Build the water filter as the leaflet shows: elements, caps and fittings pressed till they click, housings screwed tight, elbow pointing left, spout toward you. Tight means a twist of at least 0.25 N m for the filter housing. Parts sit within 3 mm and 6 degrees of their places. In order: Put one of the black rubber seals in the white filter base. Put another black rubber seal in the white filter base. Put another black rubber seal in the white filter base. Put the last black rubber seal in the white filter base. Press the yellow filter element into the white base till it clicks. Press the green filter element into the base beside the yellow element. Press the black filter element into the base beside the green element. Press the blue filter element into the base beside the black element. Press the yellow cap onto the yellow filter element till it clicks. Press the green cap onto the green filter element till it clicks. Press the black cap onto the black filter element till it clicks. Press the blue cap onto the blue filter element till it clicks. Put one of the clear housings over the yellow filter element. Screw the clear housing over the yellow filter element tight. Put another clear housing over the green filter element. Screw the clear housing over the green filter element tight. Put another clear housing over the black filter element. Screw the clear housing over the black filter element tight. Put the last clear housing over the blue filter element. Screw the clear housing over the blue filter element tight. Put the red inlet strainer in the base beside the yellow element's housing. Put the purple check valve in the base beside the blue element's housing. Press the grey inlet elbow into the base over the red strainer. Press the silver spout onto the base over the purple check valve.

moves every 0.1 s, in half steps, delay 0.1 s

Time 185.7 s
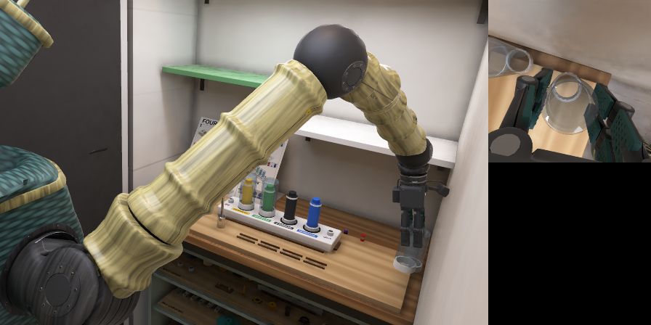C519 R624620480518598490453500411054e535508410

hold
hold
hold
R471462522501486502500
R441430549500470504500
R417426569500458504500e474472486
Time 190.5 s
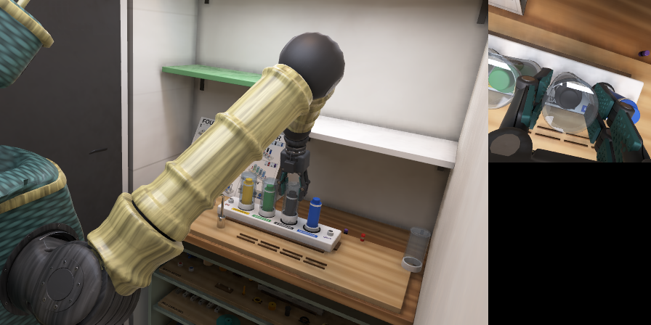C519 R552623546510598518588500452054e531512427

hold
R500502500500500500514
R500502500500500500512
hold
hold
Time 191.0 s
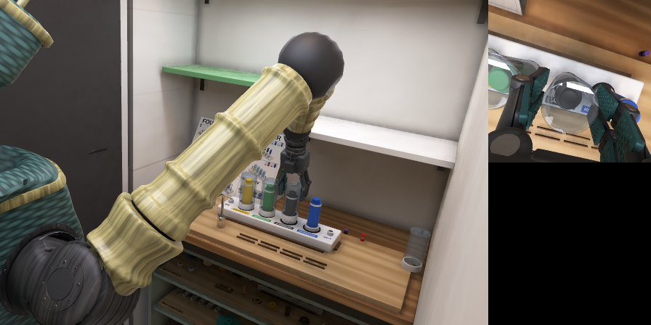C519 R552623546510598518588500452067e531512428

R497498499498500501500
R497496499490500507500
R500496500481500511500
R501498502477500513500
R498498501477500513480
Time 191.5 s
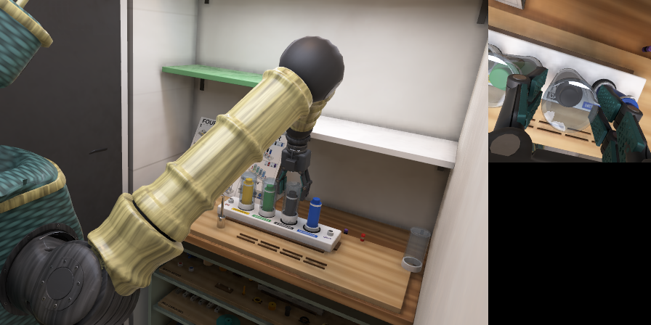C519 R552622546506599511588500452066e532514430

R497496499485500507500
R498498501495500503500
hold
R500498500500506500500
R500500500500546500500
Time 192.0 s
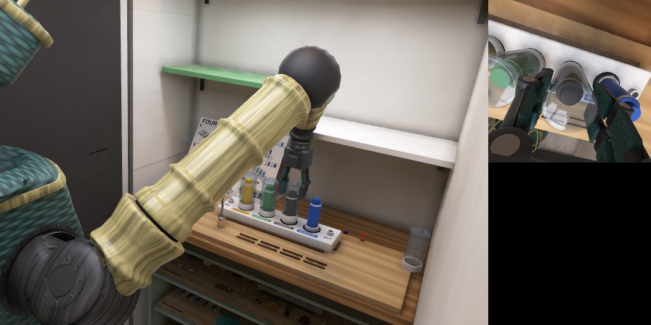C519 R552622546500600500588500452053e532518435

R500500500500588500490e460474518
R500500500500608500500
R502500499500610500500e445470528
R502500499500610500500
R502498499502610499500e439474530
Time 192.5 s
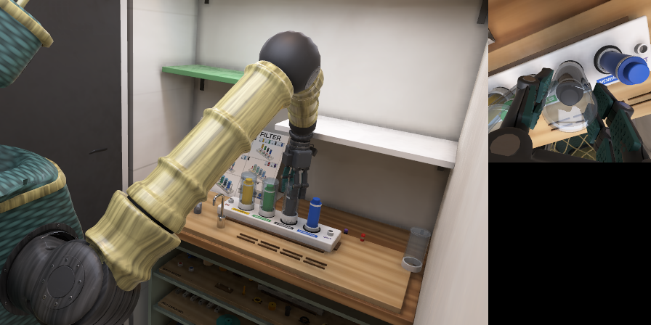C519 R551623546500600500531500405053e521511441

R502498499502612499500
R504498498502610499500
R504498498502610499500e433484537
R504496498501610497500
R504496498499612498500e429492542
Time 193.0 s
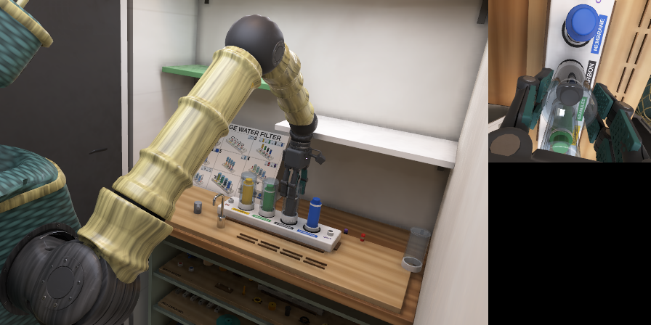C519 R551623546499600500433499426053e505506450

R504496498499610498500
R505494497499610498500
R505494497500602500500e435508541
R504494498499564498500
R505494497499522498515
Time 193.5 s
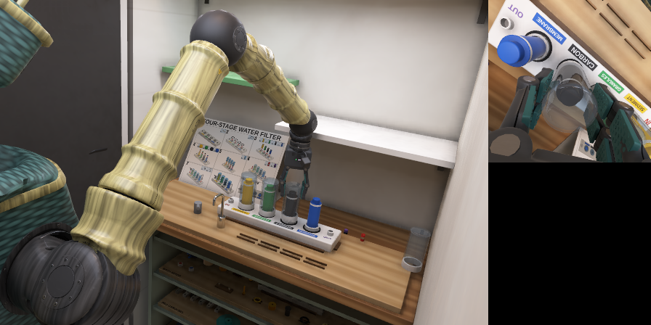C519 R551624546500600501402499518053e486506461

R505494497499502498510
hold
hold
R496500502498492501500
R496500502498452501500
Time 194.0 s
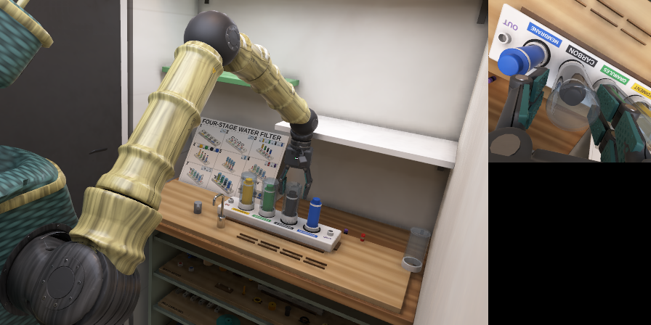C519 R552623546500600500404500528063e484506462

R498502501499410498500e556492463
R501502497499392498500
R501500497500388500500
R500500500498388501500e572504456
R498500501499386498500
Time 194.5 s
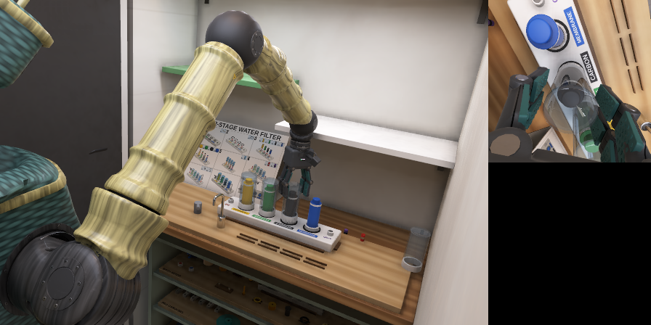C519 R552623546500600500412500453063e498505454

R497502499500388500500
R497502499498388501500e570520461
R498500501499388498500
R500500500500388500500e567526465
R497500499498386501500
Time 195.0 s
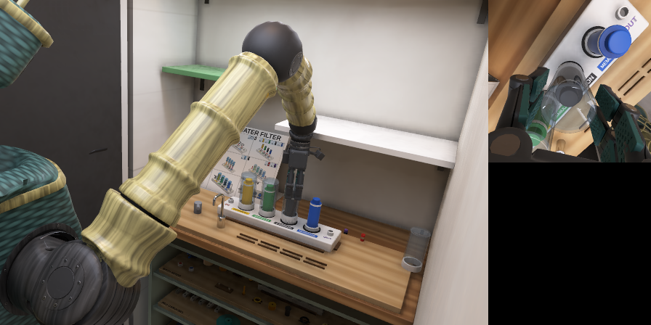C519 R552623546500600500499500400063e516509443

R498502501500386500500e563534469
R496502502500388500500
R498500501500388500500
R498500501499388498500e553538476
R498500501499388498500
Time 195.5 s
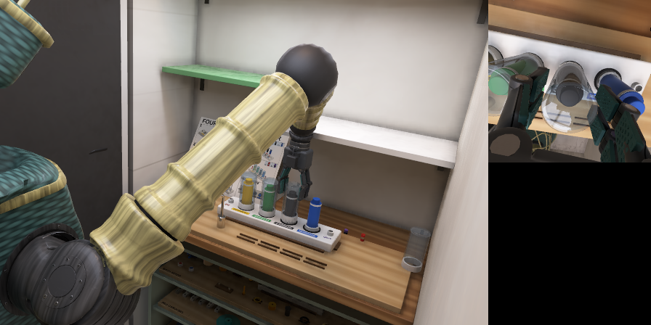C519 R552623546500600500588500452063e532518435

R497502499500388500500
R497500499500386500500
R498500501500388500500e539540484
R498500501500392500500
R498500501500394500500
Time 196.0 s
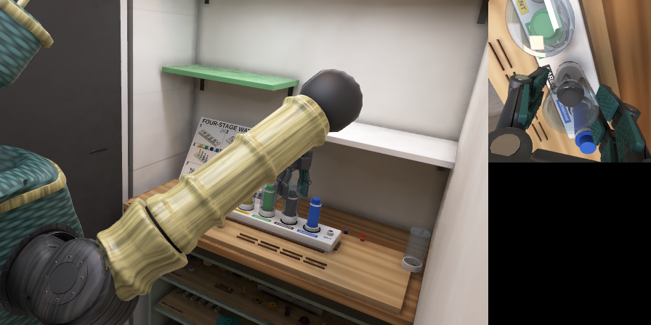C519 R552623546500600500584500554063e544528430

R498500501499394498500e529534491
R496498500499392498500
R498502501500392500500
R498500501500392500500e523534494
R498500501500394500500
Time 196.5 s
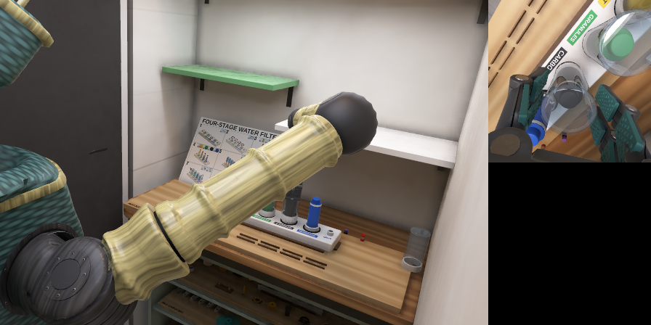C519 R552623546500600500498500600063e551537428

R498500501500420500500
R499500498500466500500
hold
R497498499500500500500
hold
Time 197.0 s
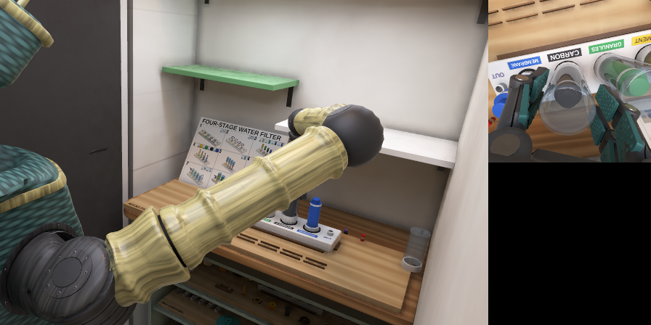C519 R552623546500600500446500584063e554541427

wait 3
R498498501
hold
hold
R499498498500500500483
hold
hold
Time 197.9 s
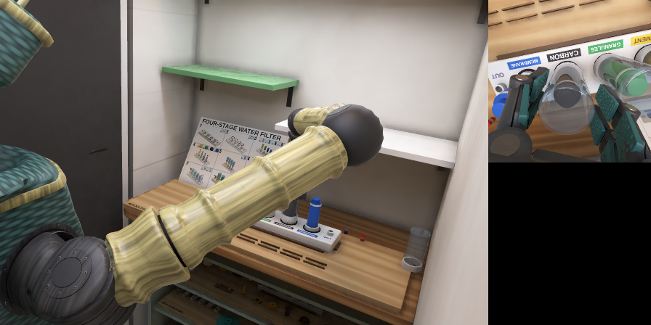C519 R552623546500600500446500584063e554541427

R497500503
hold
R497500503500528500500
R497500503500572500500e488484503
R498500501500600500500
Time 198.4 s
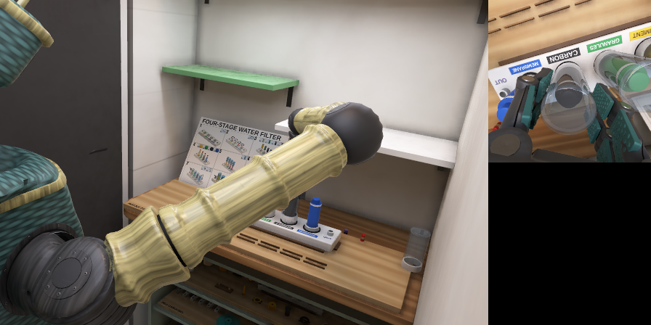C519 R552623545500600500460500592054e554540427

R498500501500608500500e480472505
R498500501500610500500
R498500501500608500500e477470506
R497500499500608500500
R499500498500608500500
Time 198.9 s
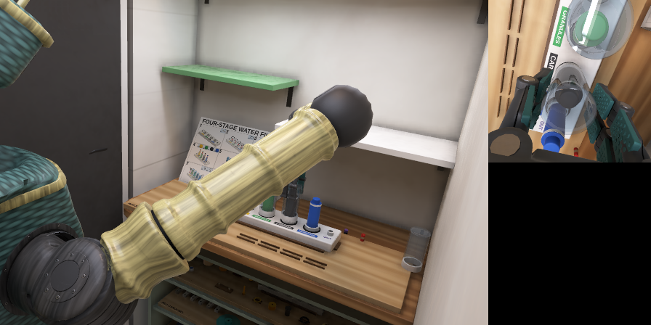C519 R552623546500600500556500583054e548533429

R498500496500610500500e469464510
R498500496500612500500
R498500496500612500500e461464516
R496500495498612501500
R496500495498614501500e455464521
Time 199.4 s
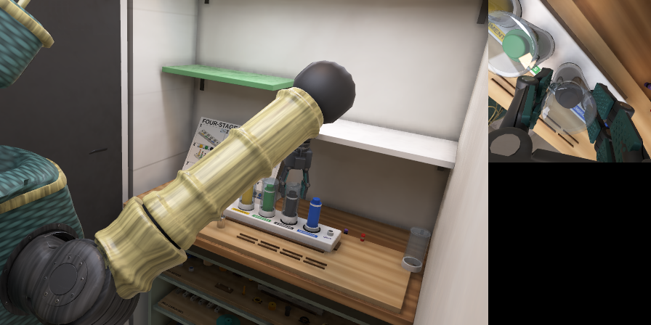C519 R552623546500600501600500493054e539523432

R496500495499614503500
R496498495499612503500
R496498495499614503500e446466527
R497498497499614503500
R497498497501614502500e443472529
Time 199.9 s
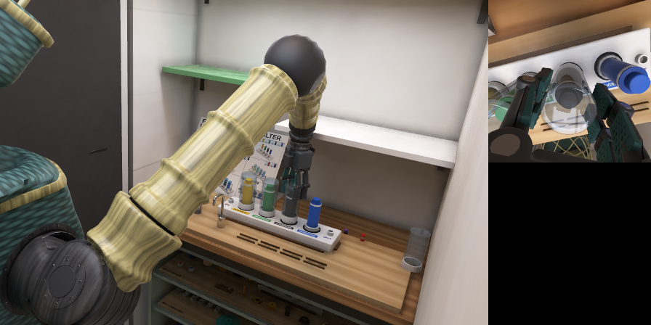C519 R552623546501600500541500409054e525513439

R497496497501612502500
R497496499503614501500
R497496499503614501490e434478535
R498496501502614499500
R500494500502614499500e429486537
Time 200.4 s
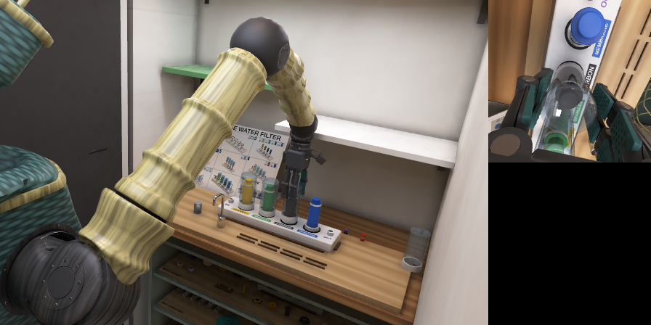C519 R552624546499600500439499420054e508507448

R500494500501614497500
R501494502501612497500e427496542
R501492502501612497500
R503492501499598498500
R503492503499556498500
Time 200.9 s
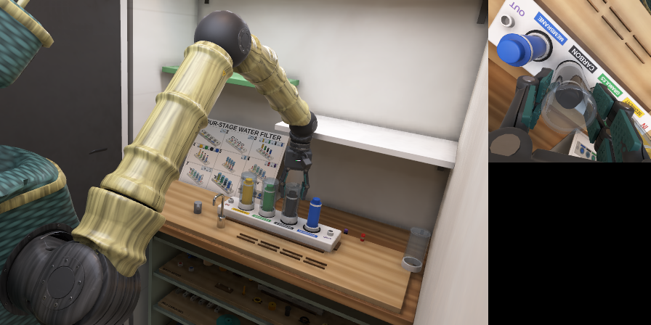C519 R551624546499600500401499514054e490506459

R503492503499518498515
R504492500501502497509
hold
hold
hold
